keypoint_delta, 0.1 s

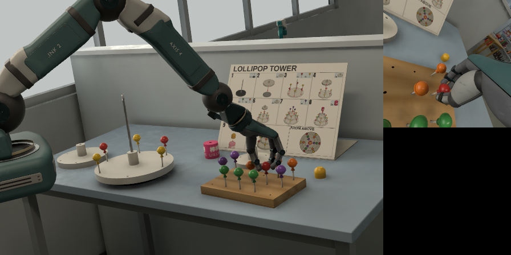R 126 517 1465, 0 100 0, 96 0 29, 18, tips 15 31 125, 21 63 126, 4 64 125. Base. Camera 598, -3 26 97, 99 13 0

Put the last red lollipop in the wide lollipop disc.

R499474500513500505485500496t500505498i500496499m500498500 B500500500
